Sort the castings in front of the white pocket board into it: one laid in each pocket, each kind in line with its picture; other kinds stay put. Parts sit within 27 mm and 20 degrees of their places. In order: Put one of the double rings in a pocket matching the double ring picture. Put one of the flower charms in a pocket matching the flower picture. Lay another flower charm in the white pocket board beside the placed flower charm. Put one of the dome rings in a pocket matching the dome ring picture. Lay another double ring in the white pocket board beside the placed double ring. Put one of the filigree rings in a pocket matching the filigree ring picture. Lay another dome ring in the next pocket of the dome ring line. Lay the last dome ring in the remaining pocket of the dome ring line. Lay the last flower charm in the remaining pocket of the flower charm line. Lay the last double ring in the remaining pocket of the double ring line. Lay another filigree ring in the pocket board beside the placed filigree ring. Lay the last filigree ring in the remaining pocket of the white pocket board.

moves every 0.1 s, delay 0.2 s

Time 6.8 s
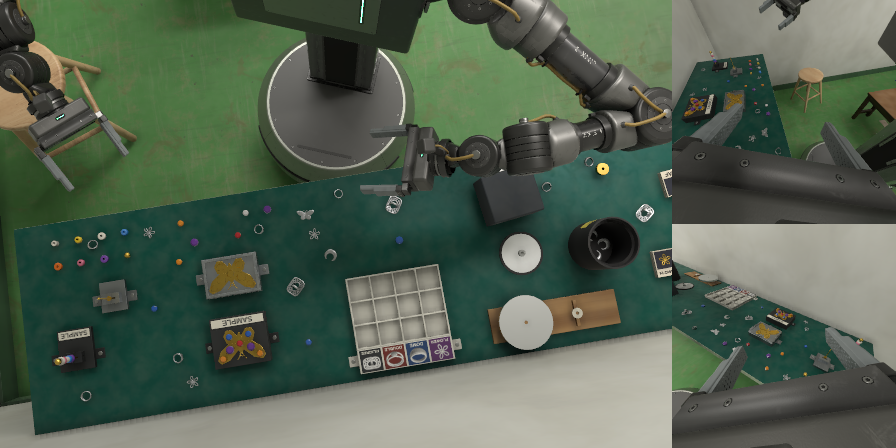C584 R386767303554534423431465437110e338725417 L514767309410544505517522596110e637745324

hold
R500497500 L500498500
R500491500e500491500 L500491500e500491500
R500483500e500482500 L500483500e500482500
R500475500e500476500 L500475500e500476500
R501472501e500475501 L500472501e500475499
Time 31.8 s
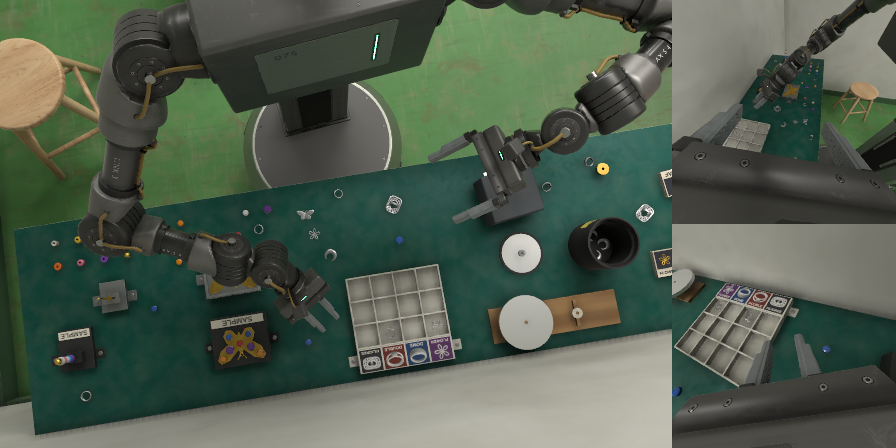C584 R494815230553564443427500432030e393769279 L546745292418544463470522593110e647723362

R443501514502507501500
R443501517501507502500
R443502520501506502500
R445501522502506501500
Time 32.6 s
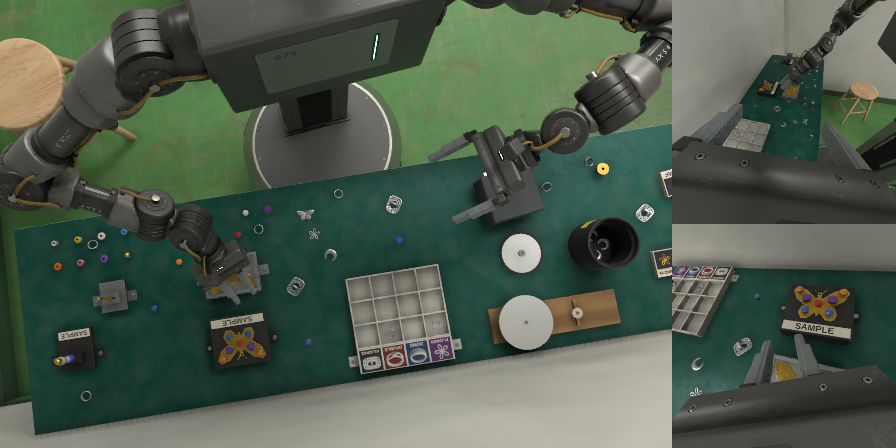C584 R448816245539568438415500447030e358753298 L546745292418544463470522593110e647723362

R451501534502506501500
R453501535501506501500
R454502536501506501500
R454502538501506501500
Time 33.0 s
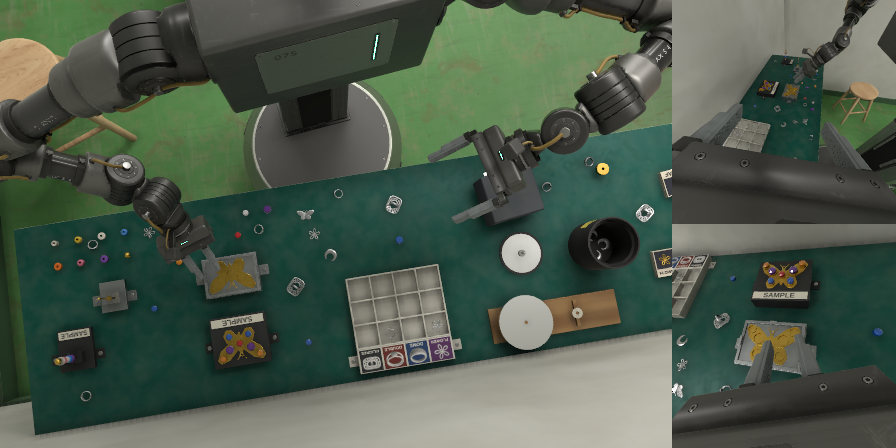C584 R427816258533570437411501454030e347741308 L546745292418544463470522593110e647723362

R454502538501505501500
R454502538501505501500
R454501538501505501500
R455501537501505501500
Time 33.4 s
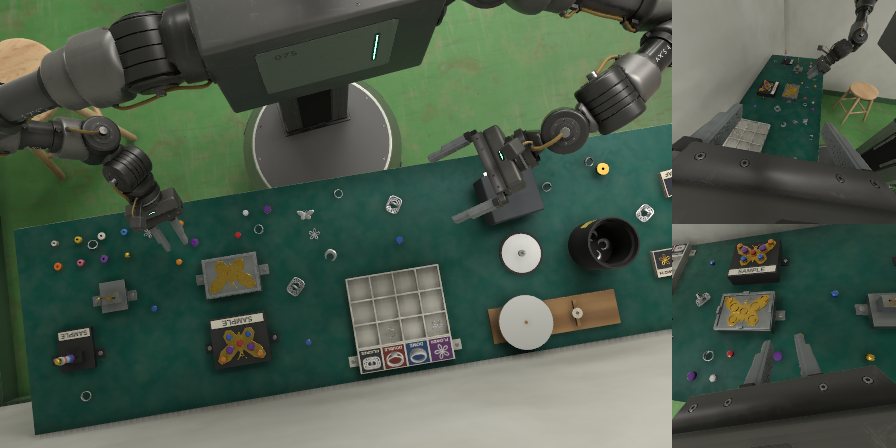C584 R409816273527571435408500461030e341730315 L546745292418544463470522593110e647723362

R458503535501504501500
R464506529501504500500
R474510519501503500500
R485514507
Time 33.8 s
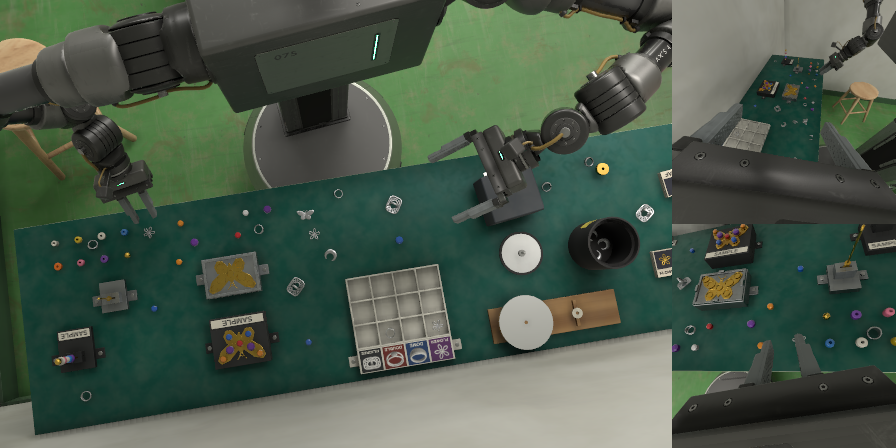C584 R391817288523573435406500467030e338721318 L546745292418544463470522593110e647723362

R494513501
R499507499
hold
R500500500
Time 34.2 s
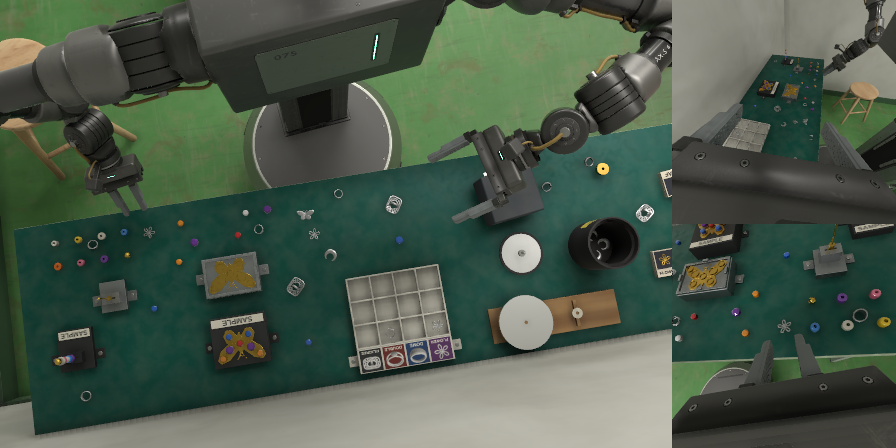C584 R385822291522573435405501469030e338722319 L546745292418544463470522593110e647723362

hold
R500501498500500501514
R502502492
R506505484
R509511474
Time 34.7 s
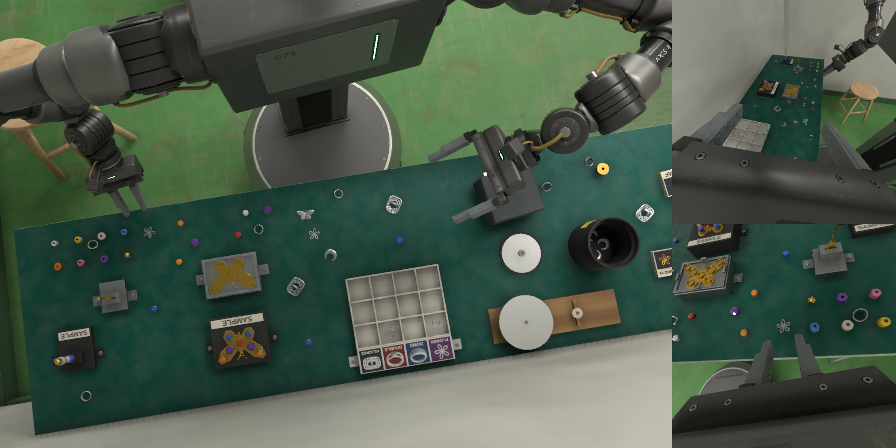C584 R385822291521573435405500469033e338723319 L546745292418544463470522593110e647723362

R510516468
R508518473
R505518483
R502516493
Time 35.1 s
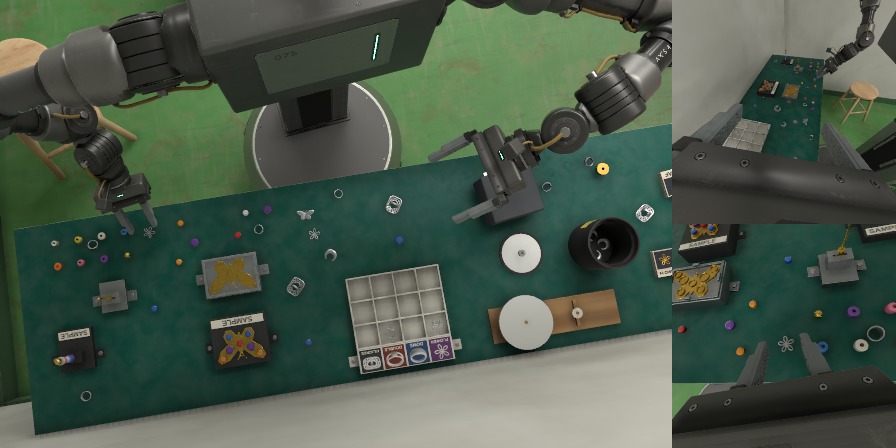C584 R389827280521573435405500469044e339726318 L546745292418544463470522593110e647723362

R501512498
R501507501
hold
hold
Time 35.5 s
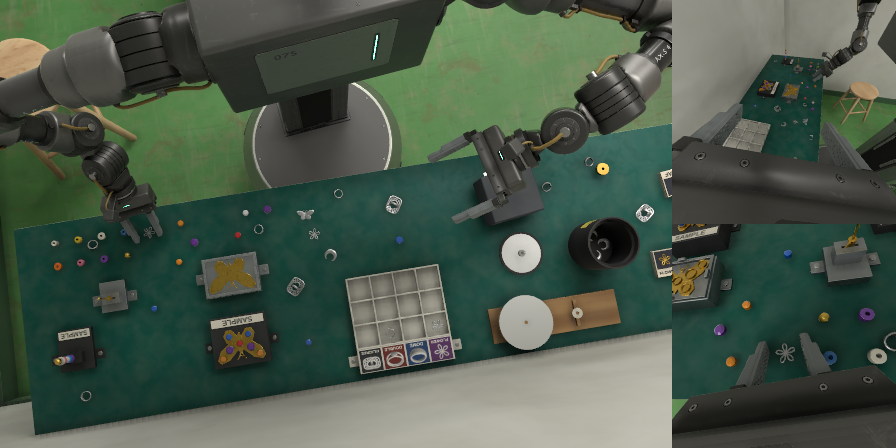C584 R390833277521573435405500469044e340731318 L546745292418544463470522593110e647723362

R500501501501500500477
hold
hold
R500501500500500500500
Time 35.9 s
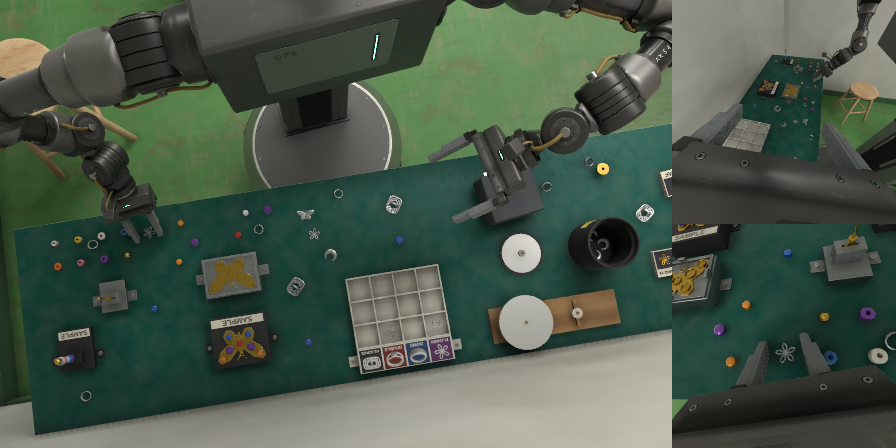C584 R390833277521573435405500469041e340731319 L546745292418544463470522593110e647723362

hold
hold
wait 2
R500493499
R501483498
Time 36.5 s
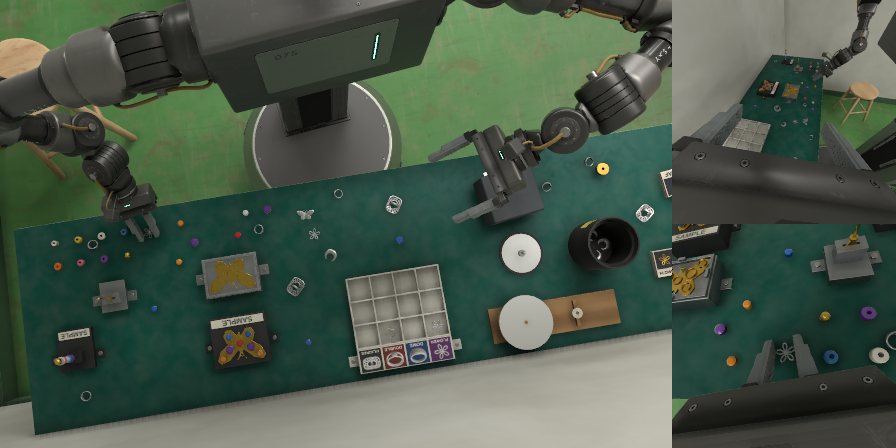C584 R390833277521573435405500469026e340731319 L546745292418544463470522593110e647723362

R508472494500499500500
R519466488500497500500
R532469480500496500500
R541476473500496500500
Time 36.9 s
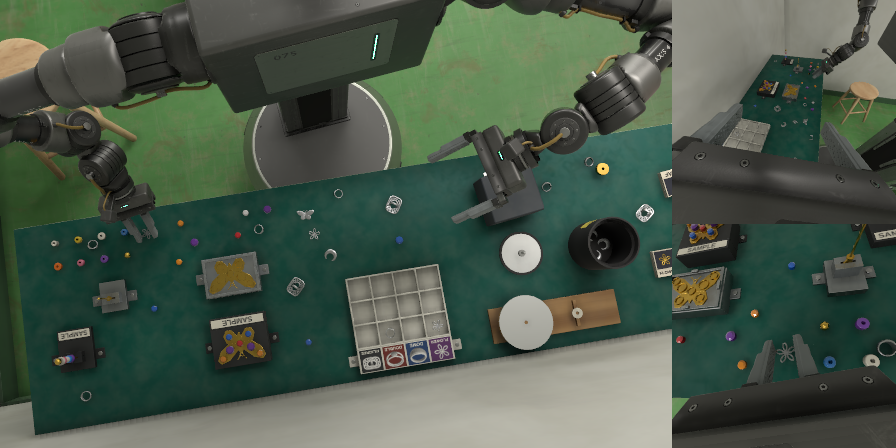C584 R392826276522573436405500468026e339726317 L546745292418544463470522593110e647723362

R546485469500495500500
R549490468500494499500e509520488
R550494468500494499500e512526486
R550497468500494500500e515529483
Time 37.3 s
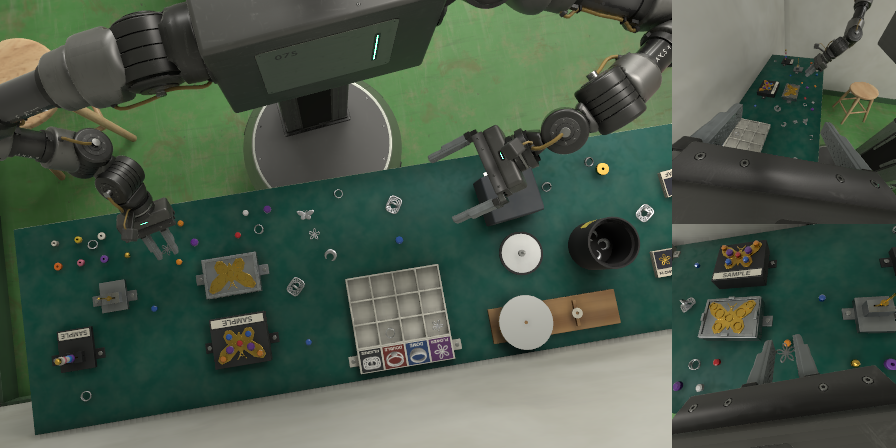C584 R409817265525573437407499462026e340725313 L546745292418544463470522593110e647723362

R551498468500494500500
R551499468500494500500
R551499470500493500500
R552499473501493500500
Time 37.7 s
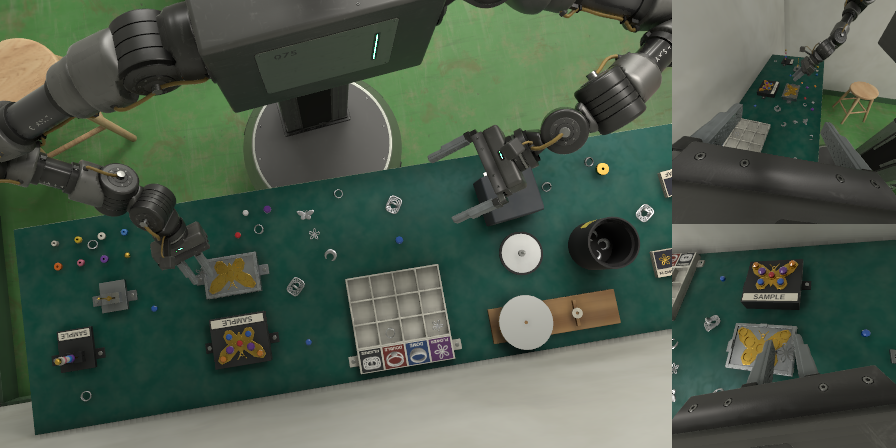C584 R429815252531573439411500455026e346737306 L546745292418544463470522593110e647723362

R554499475501493500500
R555499478500493500500
R555499481500493500500
R556499484500493500500
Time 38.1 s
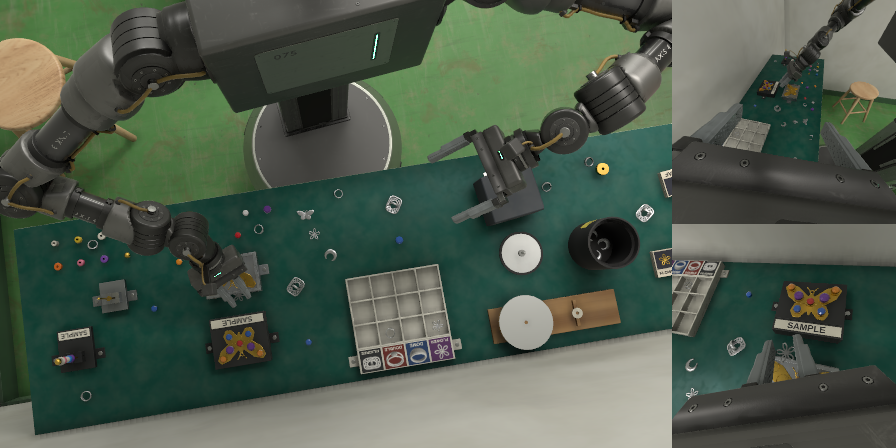C584 R451815240536573442415500447026e358750295 L546745292418544463470522593110e647723362

R557499487500493500500
R558500490500493500500
R559499494501493500500
R560499496501493500500
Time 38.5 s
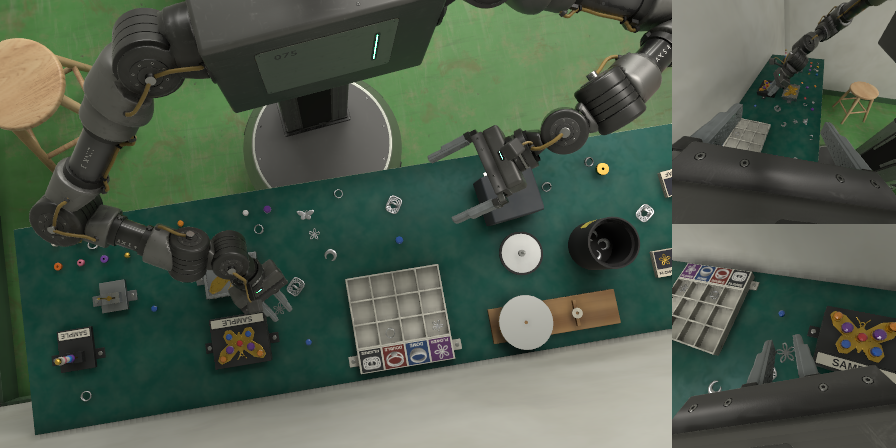C584 R474815234542573446421500439026e375760283 L546745292418544463470522593110e647723362

R559499499500493500500
R559499502500493500500
R559499506500494500500
R559499507500494499500
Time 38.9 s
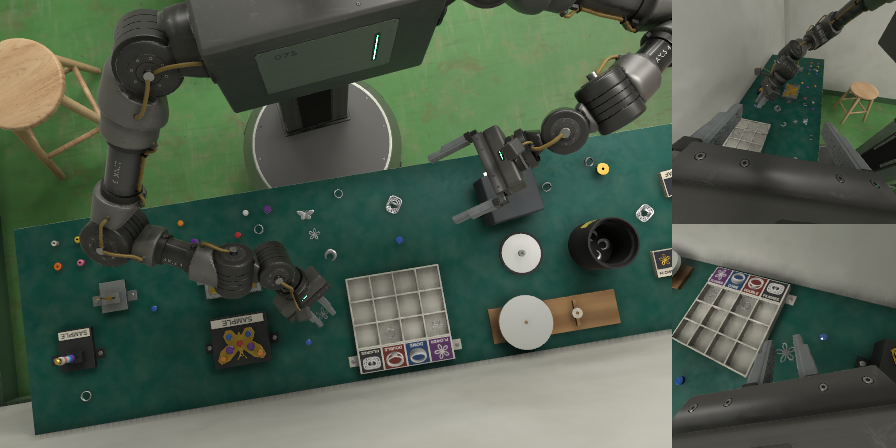C584 R498815232547573451428500431026e395766274 L546745292418544463470522593110e647723362

R559499509500494500500
R558499508500494500500
R558501509500494500500
R558503509500495499500
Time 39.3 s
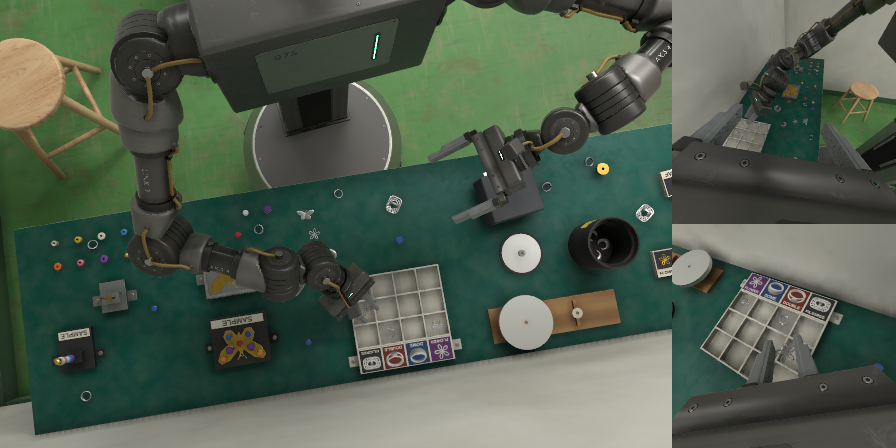C584 R522814235551573455434500425026e417769269 L546745292418544463470522593110e647723362

R558506510500495500500
R554511508500496500500
R544519507500497500500
R532525505500498499500
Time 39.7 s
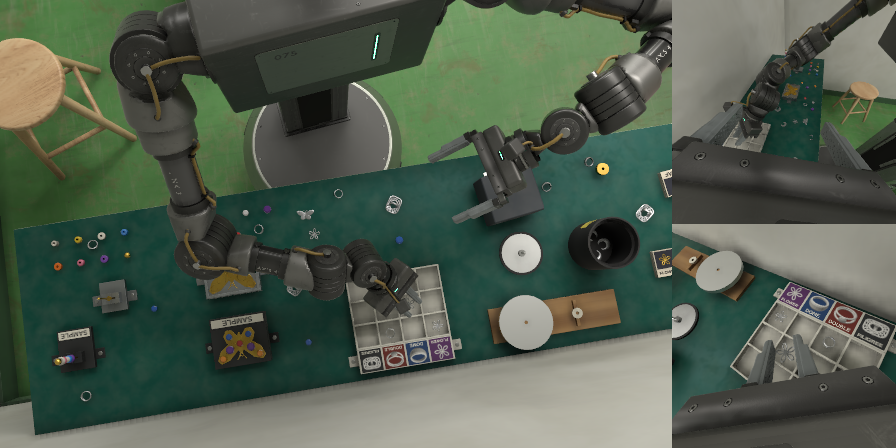C584 R546816238554574459440500420026e438769268 L546745292418544463470522593110e647723362

R516527503499498499500
R504525501
R498521500500500500500
R499515500
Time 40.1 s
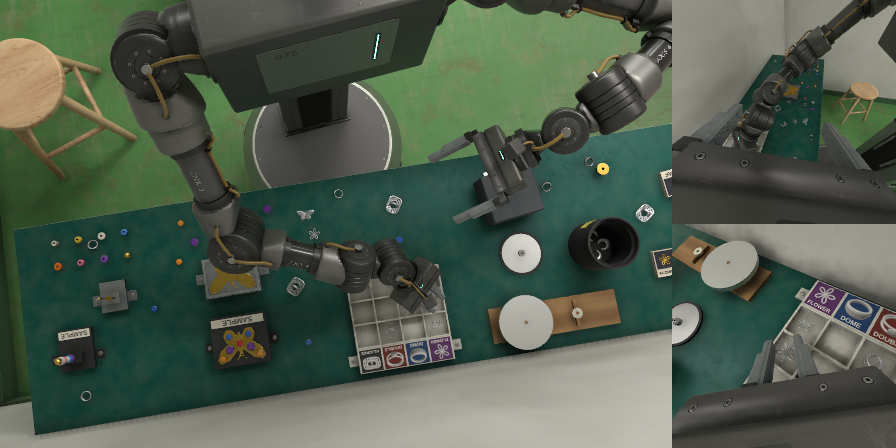C584 R558826240556573460442500418026e452768271 L547745292418544463470522593110e647723362

R499508500
hold
hold
hold
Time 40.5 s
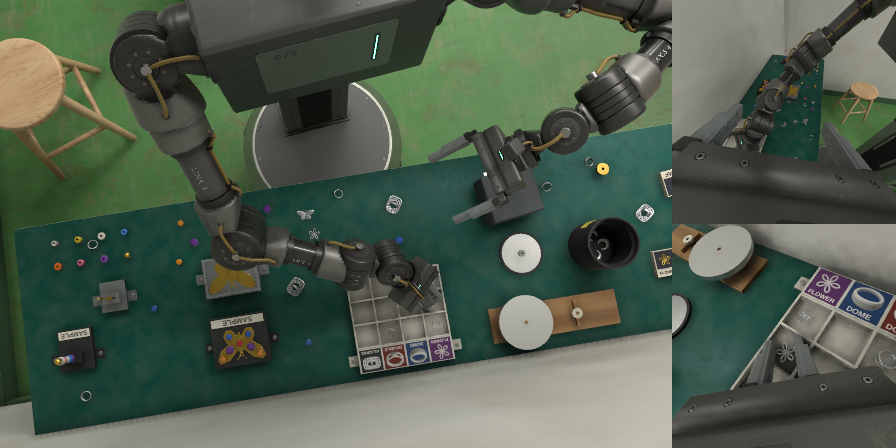C584 R558831240556573460442500418026e454769272 L546745292418544463470522593110e647723362

hold
R500500500
R500500500500500500510
R500500500500500500504
hold
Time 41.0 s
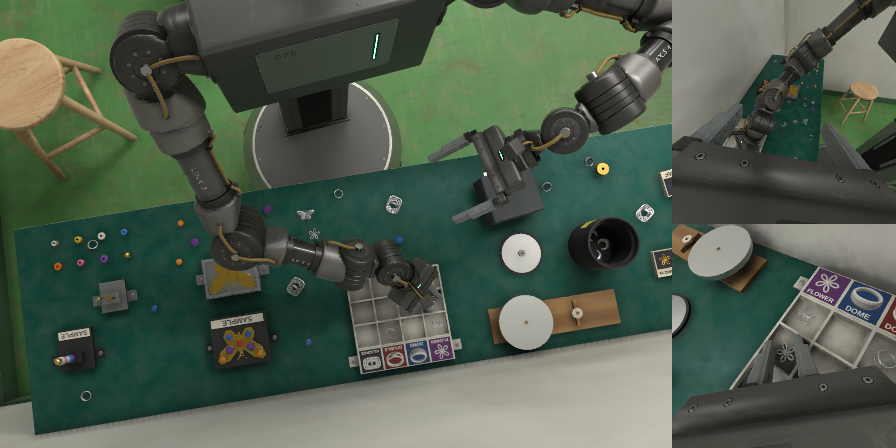C584 R557831240556573460442500419026e453769272 L546745292418544463470522593110e647723362

hold
R500495500
R500488500
R497477500500501500500
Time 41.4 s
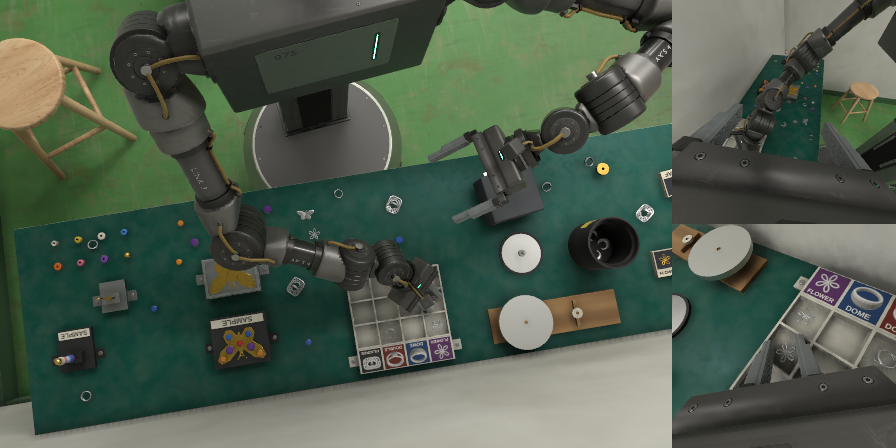C584 R557831240556573461442500419030e453769272 L546745292418544463470522593110e647723362

R492467501500502500500e487499494
R481463502500505499500
R465466504499510499500
R452472505499514499500
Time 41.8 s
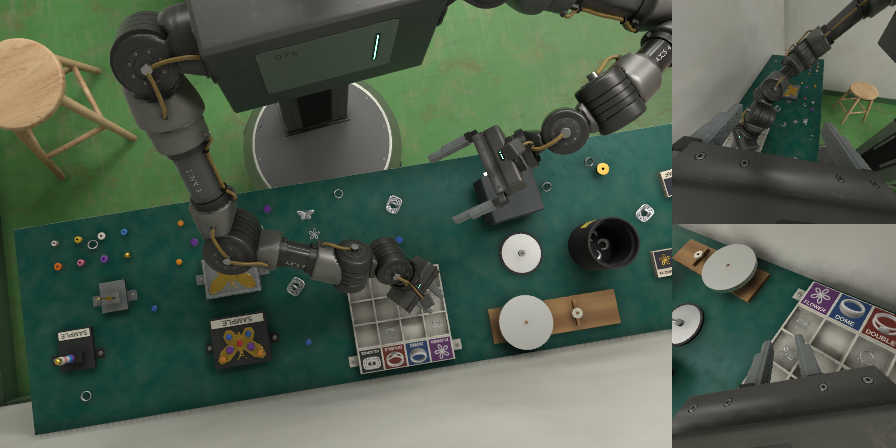C584 R555821240555573459440500420030e451768270 L546745292418544463470522593110e647723362

R445479506499516499500
R443485506498516499500
R441490506498516499500
R441493505499516499500
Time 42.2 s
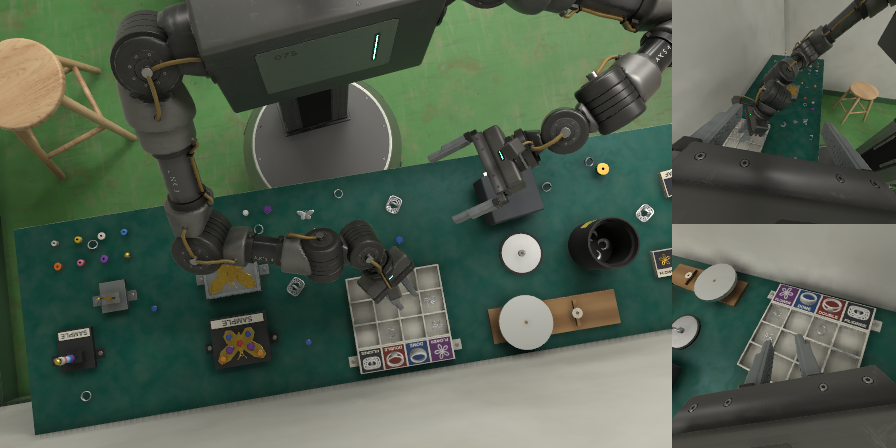C584 R536810242547571448426500433030e436772270 L546745292418544463470522593110e647723362

R440495504499517499500
R439496505499517499500
R438497504499516500500
R438498504499515500500e467466480
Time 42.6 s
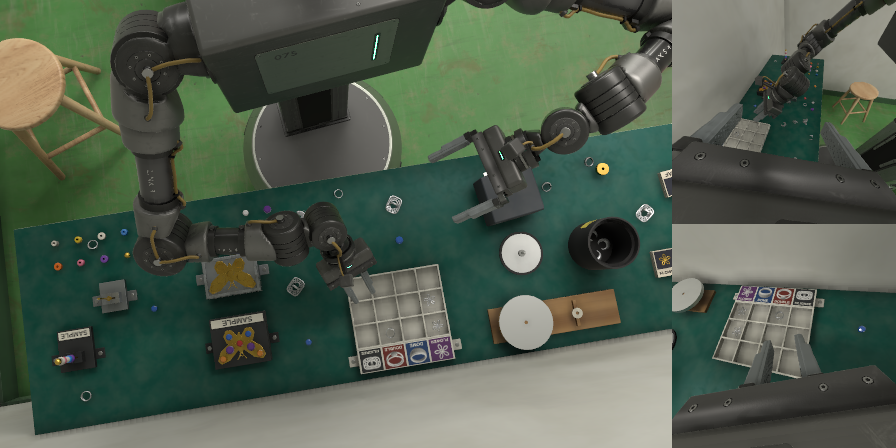C584 R512807245536569437413500451030e418770270 L546745292418544463470522593110e647723362

R439499503499515500500
R438499502499515500500
R439501502500515501500
R438502502500515501500
